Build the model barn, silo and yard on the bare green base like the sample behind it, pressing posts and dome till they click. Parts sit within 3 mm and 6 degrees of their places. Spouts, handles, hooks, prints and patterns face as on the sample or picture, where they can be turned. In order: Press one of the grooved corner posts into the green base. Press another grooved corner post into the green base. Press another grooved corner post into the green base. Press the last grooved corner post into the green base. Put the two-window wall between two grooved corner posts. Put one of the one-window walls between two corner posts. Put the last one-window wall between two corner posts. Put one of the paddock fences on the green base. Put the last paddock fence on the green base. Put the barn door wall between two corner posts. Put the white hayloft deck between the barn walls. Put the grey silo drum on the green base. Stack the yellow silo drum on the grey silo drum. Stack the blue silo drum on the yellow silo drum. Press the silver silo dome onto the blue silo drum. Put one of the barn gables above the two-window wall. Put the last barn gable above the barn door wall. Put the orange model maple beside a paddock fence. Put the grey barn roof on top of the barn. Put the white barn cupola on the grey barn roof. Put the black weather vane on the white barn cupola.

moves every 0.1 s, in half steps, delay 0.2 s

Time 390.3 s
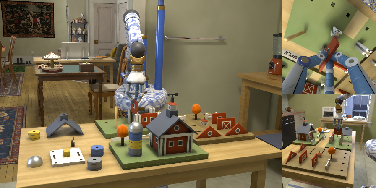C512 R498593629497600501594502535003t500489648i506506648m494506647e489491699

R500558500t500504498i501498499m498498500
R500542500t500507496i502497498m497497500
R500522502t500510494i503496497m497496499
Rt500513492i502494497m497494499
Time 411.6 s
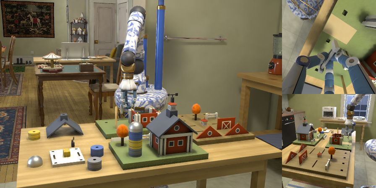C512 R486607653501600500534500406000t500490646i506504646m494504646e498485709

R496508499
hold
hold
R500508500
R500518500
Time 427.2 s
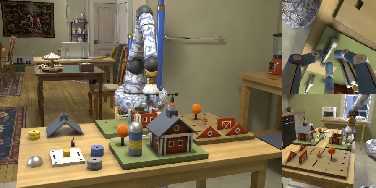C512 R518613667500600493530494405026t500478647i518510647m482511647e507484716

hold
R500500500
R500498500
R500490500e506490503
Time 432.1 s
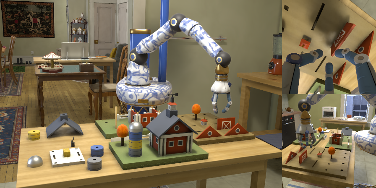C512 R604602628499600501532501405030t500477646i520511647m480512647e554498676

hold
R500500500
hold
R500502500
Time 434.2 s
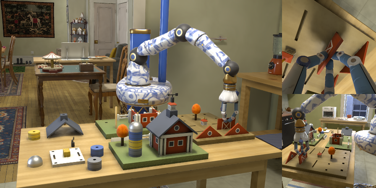C512 R612612626500600501532501405007t500489648i509507648m491507648e560509673

Rt500517491i490486491m512486490
Rt500519489i493486492m511485490
hold
hold
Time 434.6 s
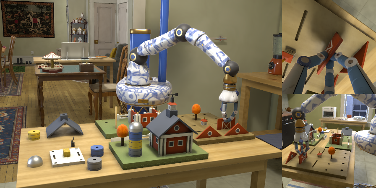C512 R612612626500600501532501405003t500489648i506506648m493506648e560509673

R500498500
R500492500
R500474500
R494458501
R467448505
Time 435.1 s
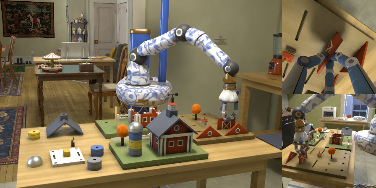C512 R612611626500600501532501405003t500489648i506506648m493506647e560509673

R434446510500498500500t500506497i501498498m498498499
R407448515t500509495i502497497m497497499
R394454517t500512493i502496497m496496499
R390460516t500515492i501493497m497493499e437426529
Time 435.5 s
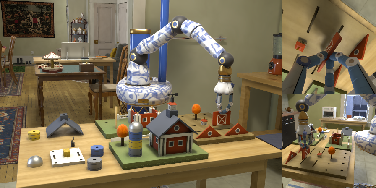C512 R603601628500600500533500406004t500488648i507506647m493506647e554499675

R388462516t500517491i500491498m498491499
R388464518t500519490i499488499m499488499
R386466518
R386470518
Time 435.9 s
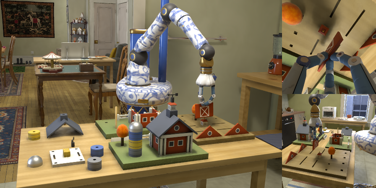C512 R581592631501600500533500406005t500490647i508507646m492507647e541483681

R384472517
R384474517500498500500
R384474517
R384478517
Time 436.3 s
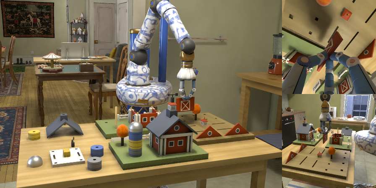C512 R558586635501600500534500406004t500489648i507506647m492506648e527472687

R384482517
R384486517
R382488517
R382496517
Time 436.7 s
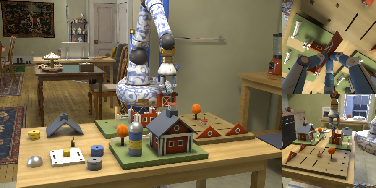C512 R534582639502600500534499406004t500489648i507506647m492506648e514466695

R388504516502498502500
R415520512
R448530507
R475524502
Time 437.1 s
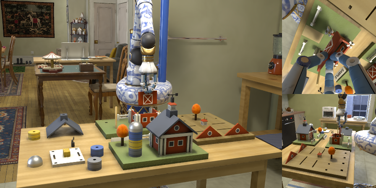C512 R511582643502600500535499406004t500489648i507506647m492506648e505463701

hold
hold
hold
R500502500497498504500
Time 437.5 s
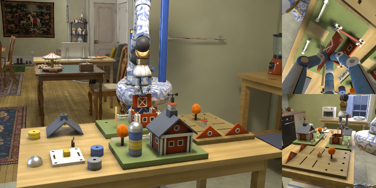C512 R506586644501600501535500406004t500489648i507506647m492506648e505464699

R500504500497496506500
R502510502
R500516502500498502500
R500512500
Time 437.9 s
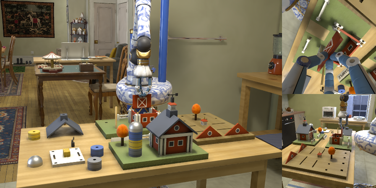C512 R506587644499600499537500407004t500489648i507506647m492506648e505464699

hold
hold
hold
R500514500
R500530500
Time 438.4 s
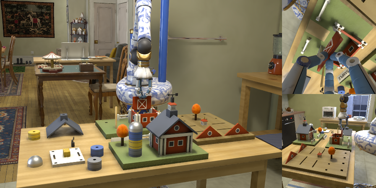C512 R507589644498600499537500407004t500489648i507506647m492506648e506464697

R500544500
R498552500
R498554500
R500550500
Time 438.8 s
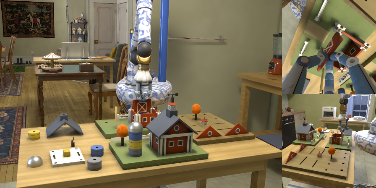C512 R507594644498600499537500407004t500489648i507506647m492506648e507466693

R500540502e511518463
R500528502t500505498i499496499m502497498e510514475
Rt500507497i499494498m503495497e504506488
R500504500t500510495i499492497m503494496
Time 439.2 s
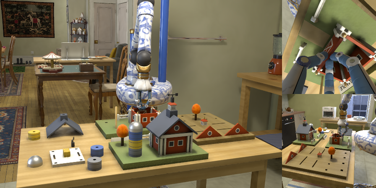C512 R506605644498600499537500407004t500489648i507506647m492506648e509470683

Rt500513494i499490496m504491496
Rt500515492i498488495m504490495
Rt500503496i509499499m493500499
Rt500489496i512501499m489502499
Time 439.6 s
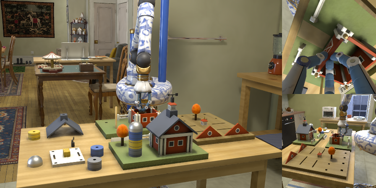C512 R506606644498600499537500407004t500489648i507506647m493506646e510471681

Rm489502499
Rt500488496i510503498m490504498
Rt500489502i510508500m493506501
Rt500495504i508511501m498505502
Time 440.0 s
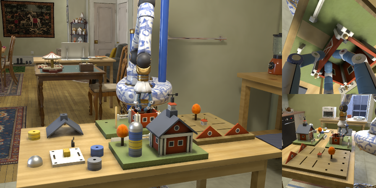C512 R506606644498600499537500407022t500480644i517508645m483508645e510471681

Rt500500503i501504502m500502502
Rt500504501i496499502
Ri495496501m501499500
Rt500502500i497496500
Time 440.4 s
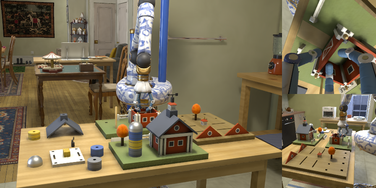C512 R506606644498600499537500407037t500474646i524516646m480513646e510471681

hold
Rt500501500
hold
R500496500
R500480500
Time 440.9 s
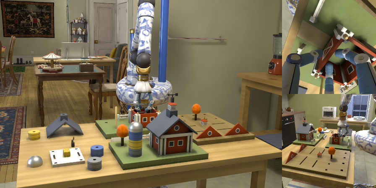C512 R506606644498600499537500407030t500477646i520512647m480512646e510471681

R500458500
R500432500
R500416500
R500422500
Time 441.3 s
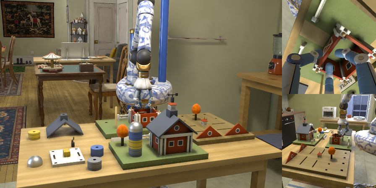C512 R506600644498600499537500407030t500477646i520511647m480512646e509469685

R500442500
R500470498
R500490500
R500498500
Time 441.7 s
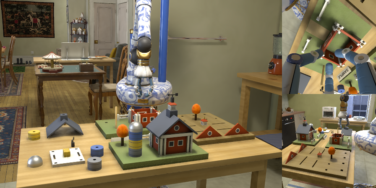C512 R506587644498600499537499407030t500477646i520511647m480512646e506464699

hold
R500500500
B503495500
B508487500
B515478500
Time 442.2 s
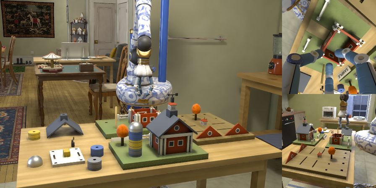C512 R506586644498600499537500407030t500477646i520511647m480512646e505464700

B521469500
B527461500
B531454500
B534449500
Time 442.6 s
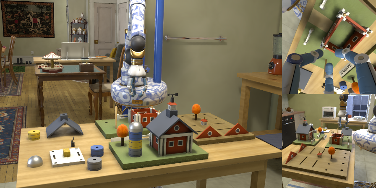C512 R496586638498600499537500407030t500477646i520511647m480512646e497464695

B537445500
B539443499
B539442499
B538443500
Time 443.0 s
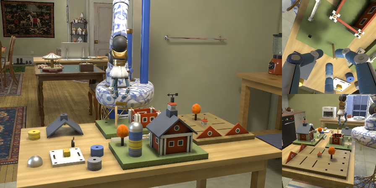C512 R474586624498600499537500407030t500477646i520511647m480512646e476464682

B537445500
B534449500
B531455500
B526462500
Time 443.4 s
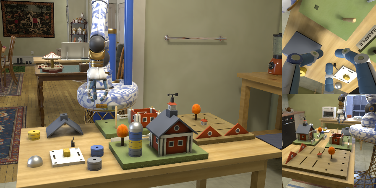C512 R450586609498600499537500407030t500477646i520511647m480512646e451464666

B521469500
B515477500
B509487500
hold
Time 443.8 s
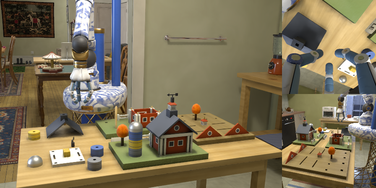C512 R435586600498600499537500407030t500477646i520511647m480512646e434464656

hold
hold
hold
hold
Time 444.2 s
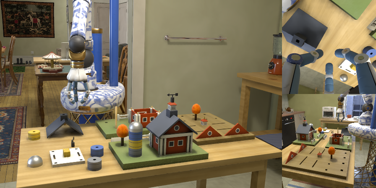C512 R432586598498600499537500407030t500477646i520511647m480512646e431464654

hold
R501496492500492500500t500498500i501501500m498501500
R501496480500484500500t500492500i506504500m493503500
R503506466500474500500
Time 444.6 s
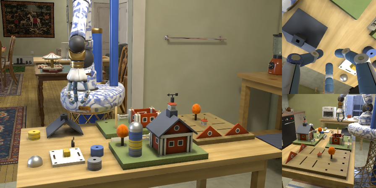C512 R432586598498600499538500407030t500477646i520511647m480512646e431464654

R504518456500466500500t500495500
R505526452502462500500
R505526450500462500500
R505526450500460500500
